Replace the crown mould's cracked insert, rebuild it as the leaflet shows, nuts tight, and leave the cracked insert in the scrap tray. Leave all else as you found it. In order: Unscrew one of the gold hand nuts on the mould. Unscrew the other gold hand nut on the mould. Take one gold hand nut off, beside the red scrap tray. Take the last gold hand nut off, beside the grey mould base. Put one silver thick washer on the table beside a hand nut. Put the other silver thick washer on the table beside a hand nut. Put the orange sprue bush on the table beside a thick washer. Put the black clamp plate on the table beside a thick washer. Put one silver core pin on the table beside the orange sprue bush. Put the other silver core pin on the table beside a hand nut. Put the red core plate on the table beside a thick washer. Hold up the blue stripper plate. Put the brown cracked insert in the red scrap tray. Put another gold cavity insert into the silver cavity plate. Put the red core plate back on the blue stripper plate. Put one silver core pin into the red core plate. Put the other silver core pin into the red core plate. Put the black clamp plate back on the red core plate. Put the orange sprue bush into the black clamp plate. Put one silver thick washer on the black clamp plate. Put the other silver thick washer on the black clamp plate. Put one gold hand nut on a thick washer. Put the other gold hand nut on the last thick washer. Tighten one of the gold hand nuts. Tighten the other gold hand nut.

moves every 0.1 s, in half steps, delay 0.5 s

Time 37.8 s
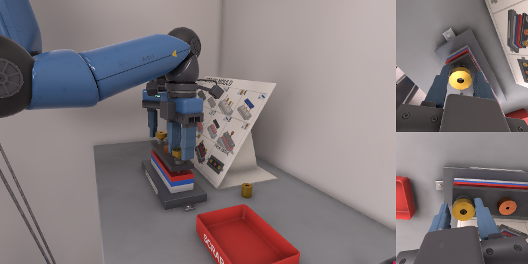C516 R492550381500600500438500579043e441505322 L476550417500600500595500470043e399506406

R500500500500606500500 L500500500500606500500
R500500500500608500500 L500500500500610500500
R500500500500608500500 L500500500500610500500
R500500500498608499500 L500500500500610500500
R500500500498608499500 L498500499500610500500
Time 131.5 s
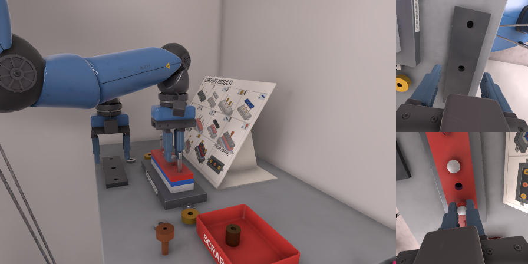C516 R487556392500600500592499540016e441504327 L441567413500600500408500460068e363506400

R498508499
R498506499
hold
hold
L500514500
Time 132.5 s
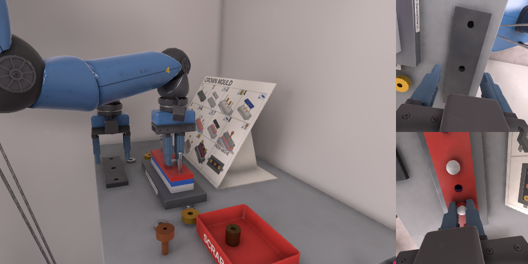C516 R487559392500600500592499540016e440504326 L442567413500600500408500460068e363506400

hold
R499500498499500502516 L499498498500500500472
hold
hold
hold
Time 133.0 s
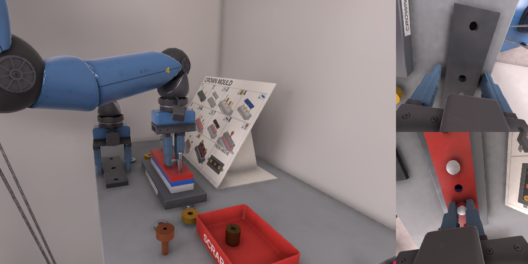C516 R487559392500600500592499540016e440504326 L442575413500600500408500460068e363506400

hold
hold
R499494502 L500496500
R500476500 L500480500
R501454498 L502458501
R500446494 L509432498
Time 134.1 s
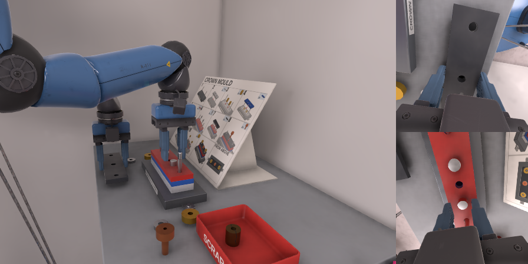C516 R487554391500600500592500540032e441504326 L442570413500600500408500460054e363506400

R505498388 L591474470
R505504388498500499503 L593488469
R504514389 L591496470
R503524395 L584496472
R503542410 L565496480
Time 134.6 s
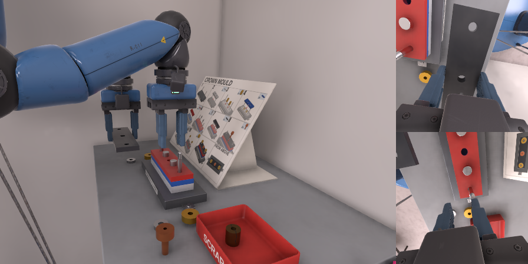C516 R487543376500600500592500540032e437506318 L453549410500600500408500460054e375508403

R502556428 L543496486
R499556456 L520496493
R499546479
R500526494
R498508499
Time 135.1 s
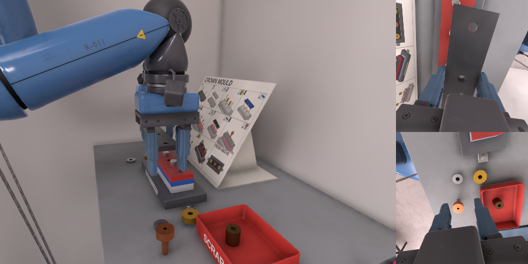C516 R489546343500600500592500540041e421508302 L480545401500600500408500460054e403505403

R500502500500500500500
hold
hold
L501500498501498498500
R498498499 L501504498501498496500
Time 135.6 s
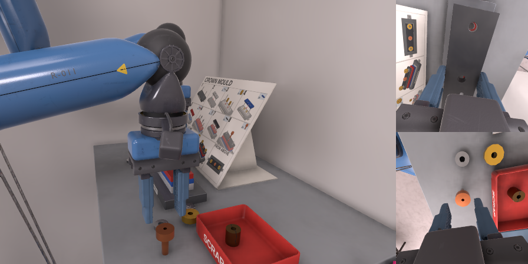C516 R489557334500600500592500540041e417507301 L484545399500600500408500460054e406505402

L500506500503500497500
L500506500503500497500
L500506500501500496500
R500500500 L500508500501500496500
L498508499501500496500
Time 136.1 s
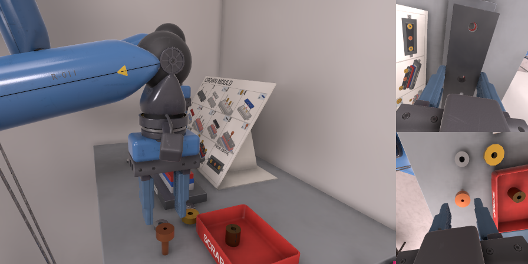C516 R489558334500600500592500540041e417507301 L484546399501600500409501460054e405505402

L496508499
L496508499
L496508499
L496506501500498500500
L495504505
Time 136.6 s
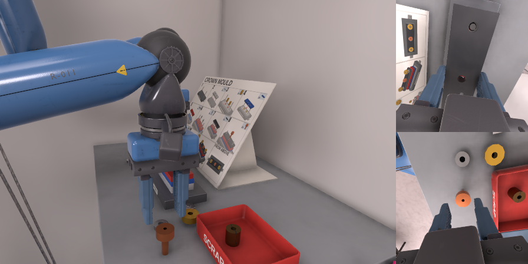C516 R489558334500600500592500540041e417507301 L484548399505600502409505460054e402505402

L496502501
L497502497
L500502492
L501504488
L500502492
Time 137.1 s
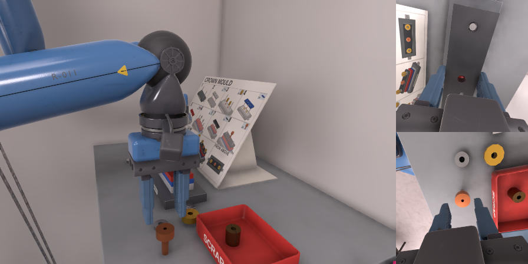C516 R489558335500600500592500540041e417507301 L484551400506600502409506460054e401506402

L499504496
L499506498498498501500
L498504499
hold
L499498498
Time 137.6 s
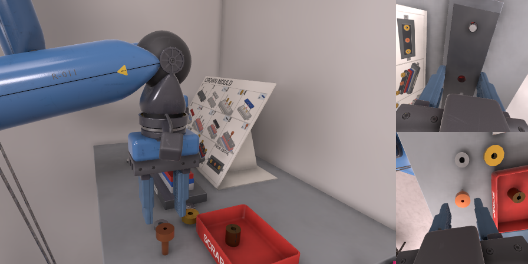C516 R489558335500600500591500540041e417507301 L484552399505600503409506460054e402506402

hold
hold
R500512500 L499504498497500503500
R500528500 L500512500496500507500
R500536500 L500514500496498507500
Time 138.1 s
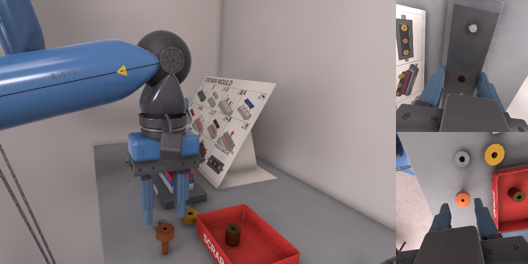C516 R489558334500600500592500540041e417507301 L484553399505600502409505460054e402506402

R500536500 L500508500
R500522500 L500502500
L500498500500500500500
R498500499
R500500500500500500474 L500500500500500500514
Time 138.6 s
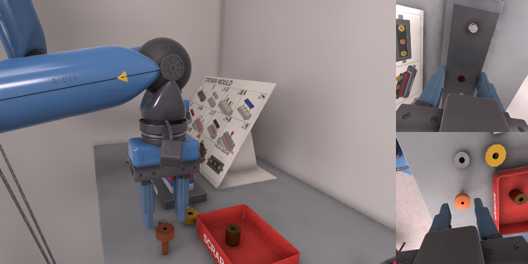C516 R489562335500600500592500540041e417507301 L484555399501600500409501459054e404505402

R500500500
hold
hold
hold
hold
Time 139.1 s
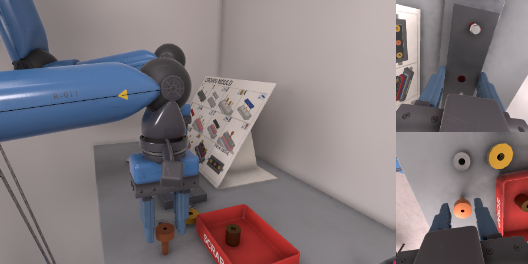C516 R489566335500600500592500540041e417507301 L484556399500600500409500459054e404505402

R500498500 L500498500
R500482500 L500486500
R499460504 L498468501
R497436518 L487460511
R497420534 L473462524500500500492
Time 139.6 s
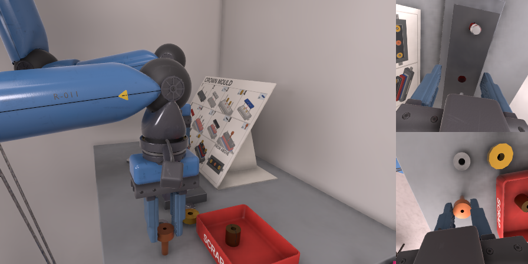C516 R489566335500600500592500540029e417507301 L484556399500600500409500459068e404505403

R495424557 L456470542
R492436577 L439480558500500500485
R493454591 L431488565
R493472599502500501500 L431496567499500502492
R492484601 L431506567
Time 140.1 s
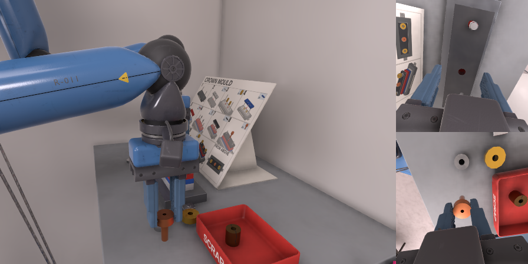C516 R489558336500600500592500540029e418507301 L483550400500600500409500459068e404505403

R490492603 L431516565502502501495
R490498603 L437534558
R492500603 L445550552
R492500603 L459566539
R493498599 L473578526
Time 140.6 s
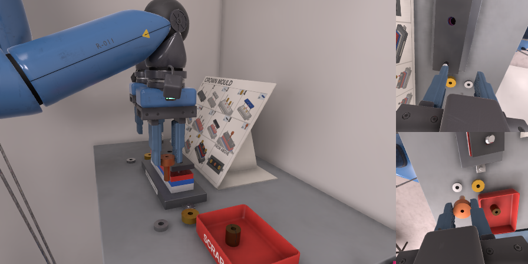C516 R487543358500600500592500540029e429508308 L467545416501600499409500459045e390507405

R494498579 L486568515
R496500555 L495546505
R499500529 L498524499
R498500508500500500500
L501500498
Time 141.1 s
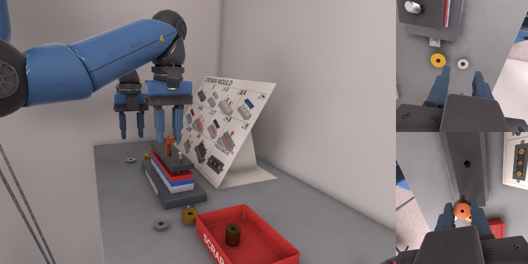C516 R485542386500600500592500540029e439505324 L451556431500600500408500460040e377508401

R500498500
hold
hold
hold
R502500499 L502500501
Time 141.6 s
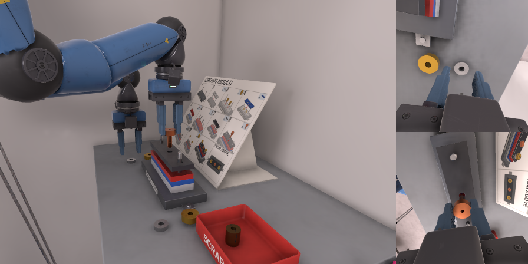C516 R484542399500600500592500540029e443501333 L449568433500600500408500460040e375508401

hold
hold
hold
hold
R498502499
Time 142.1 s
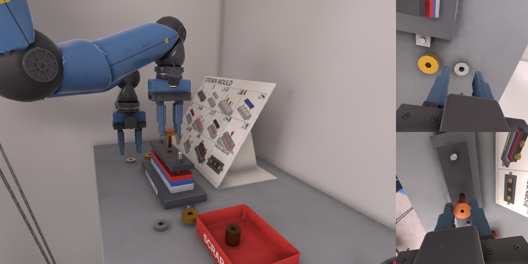C516 R484542400500600500592500540029e443501333 L449568433500600500408500460040e375508401

R498504499
R500508500
R500508500
R501508498
R499510498
R498510499
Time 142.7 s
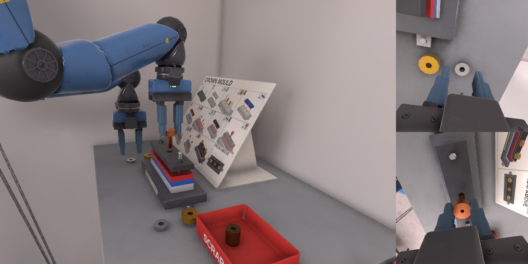C516 R484542399500600500592500540029e443501333 L449568433500600500408500460040e376508401

R499508502
R500508500
R500508500
R500510500
R500510500
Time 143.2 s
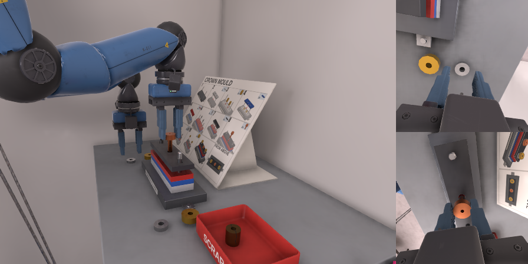C516 R484545399500600500592500540029e442502333 L449568433500600500408500460040e376508401

R500510500
R500508500
R500508500
R500510500
R499510498
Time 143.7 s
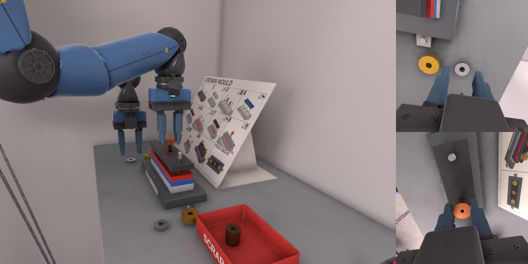C516 R484548399500600500592500540029e442502332 L449568433500600500408500460040e376508401

R499508498
R500510500
R500508500
R500504500
R500500500
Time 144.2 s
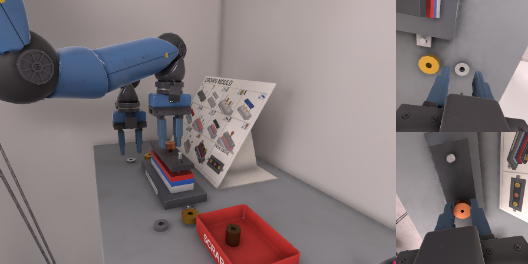C516 R484551399500600500592500540029e442502332 L449568433500600500408500460040e376508401

hold
hold
hold
R500500500500500500514
hold
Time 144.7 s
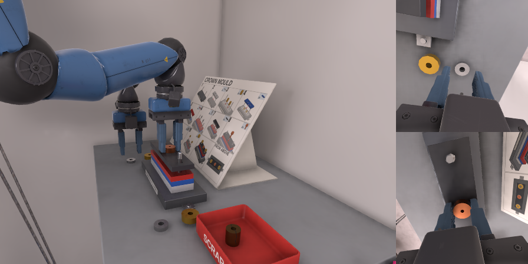C516 R484553399500600500592500540029e442502332 L449568433500600500408500460040e376508401

hold
R500498500
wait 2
R500498500
R500482500
R501462498
R499458496
R499464489
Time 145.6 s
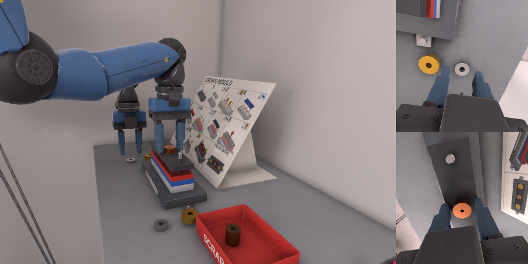C516 R484553399500600500592500540043e442502332 L449568433500600500408500460040e376508401

R501474463
R501486432
R502494407
R503498395500500500497
R501504393
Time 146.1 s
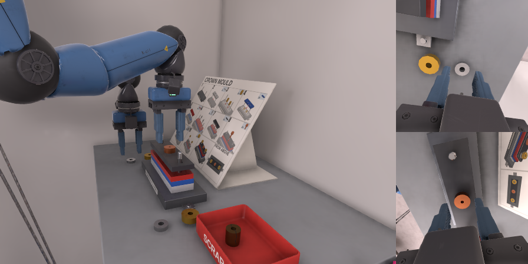C516 R484545399500600500592500540043e442502332 L449568433500600500408500460040e376508401

R501514395
R503534403
R502554414
R502574436
R501588457
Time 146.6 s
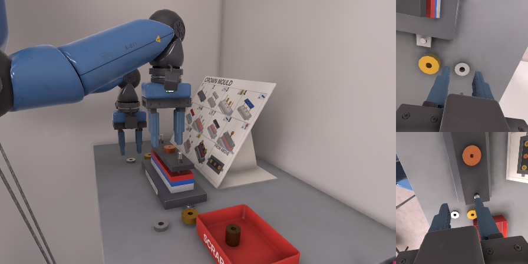C516 R484543376500600501592500540043e436506319 L449568433500600500408500460040e376508401

R500578477
R500558492
R501532498
R500510500
hold
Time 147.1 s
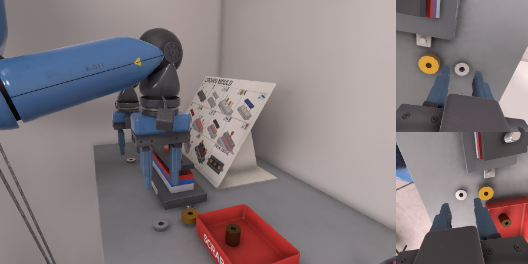C516 R485557354500600501591500540040e424508304 L449568433500600500408500460040e376508401

hold
R500512500 L500512500
R502526501 L499526502
R501532502 L499532502
R501528502 L500530500
R500516500 L500516500
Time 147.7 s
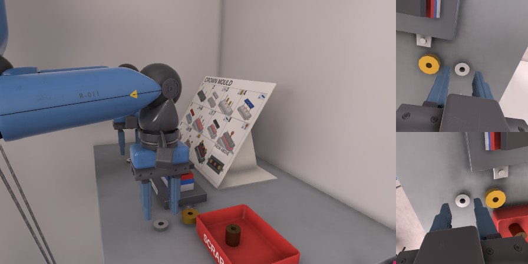C516 R485568351500600500592500540040e422508302 L449568433500600500408500460040e376508401

hold
hold
R500500500500500500474 L499500498500500500474
R500500500
L500500500
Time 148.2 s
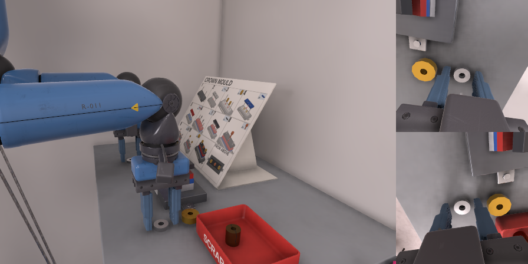C516 R485574352500600500592500540040e422508302 L449574433500600500408500460040e376508401

hold
hold
hold
R500496500 L500496500
R500482500 L500482500
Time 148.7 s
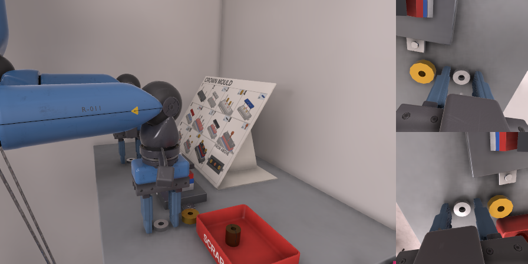C516 R485575352500600500592500540040e422508303 L449575433500600500408500460040e376508401

R499462502 L502462499
R502440509 L508440494
R503424519 L517424490
R507420535 L531420483
R510426548 L543426476
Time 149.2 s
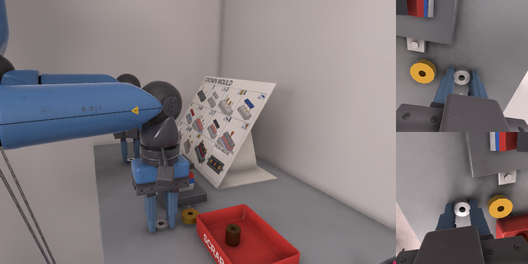C516 R485574352500600500592500540027e422508302 L449575433500600500408500460027e376508401

R516438564 L558438468
R519454575 L568454462
R518470579 L571470459
R515482576 L568482460
R511490559 L554490469
